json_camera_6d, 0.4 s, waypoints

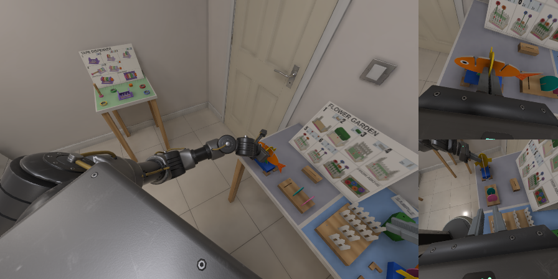R 505 233 419, -36 -7 93, 88 -36 31, 20. L 283 66 782, 67 17 73, 47 66 -58, 2. Camera 742, 0 -66 -75
{"right": {"position": [0.505, 0.233, 0.419], "rotation": [-0.312, -0.932, -0.184, 0.881, -0.357, 0.311], "gripper": 0.020}, "left": {"position": [0.283, 0.066, 0.782], "rotation": [0.577, -0.732, -0.362, 0.472, 0.661, -0.583], "gripper": 0.002}}

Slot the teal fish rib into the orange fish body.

{"right": {"position": [0.505, 0.234, 0.420], "rotation": [-0.308, -0.933, -0.187, 0.879, -0.354, 0.319], "gripper": 0.020}, "left": {"position": [0.277, 0.066, 0.776], "rotation": [0.573, -0.738, -0.357, 0.481, 0.655, -0.582], "gripper": 0.014}}
